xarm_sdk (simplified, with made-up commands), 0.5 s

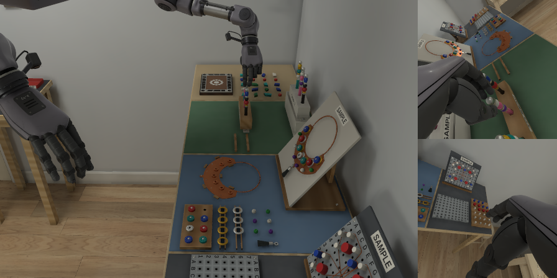R 430 -399 373, 0 0 -100, 100 0 0, 96, tips 15 -12 123, 26 105 124, 5 106 125, -16 106 122, -40 102 103. L 399 487 157, 0 0 -100, -53 85 0, 19, tips 14 -30 124, 22 -64 126, 5 -64 125, -11 -40 65, -27 -38 59. Base. Camera 942 -742 777, -42 72 -55, 87 49 -1
right.set_servo_cartesian([430.3, -399.3, 373.3, -180.0, 0.0, 90.0])
right.set_gripper_position(850)
right.move_thumb(15.0, -12.0, 123.1)
right.move_index(25.9, 105.4, 124.4)
right.move_middle(5.0, 106.3, 125.3)
right.move_ring(-16.1, 106.2, 121.7)
right.move_little(-39.7, 102.0, 103.2)
left.set_servo_cartesian([399.1, 486.9, 156.9, -179.9, -0.1, -148.2])
left.set_gripper_position(172)
left.move_thumb(14.4, -29.5, 124.5)
left.move_index(22.0, -64.1, 125.9)
left.move_middle(5.0, -63.8, 125.0)
left.move_ring(-11.3, -39.9, 65.0)
left.move_little(-27.1, -37.7, 58.6)
base.move(0.0, 0.0, 0.0)

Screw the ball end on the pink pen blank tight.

left.set_servo_cartesian([397.2, 487.5, 156.9, -179.9, -0.2, -148.3])
left.set_gripper_position(63)
left.move_thumb(15.0, -35.6, 124.5)
left.move_index(21.3, -56.2, 125.0)
left.move_middle(5.0, -58.4, 125.0)
left.move_ring(-11.4, -40.2, 66.2)
left.move_little(-27.1, -37.8, 59.2)
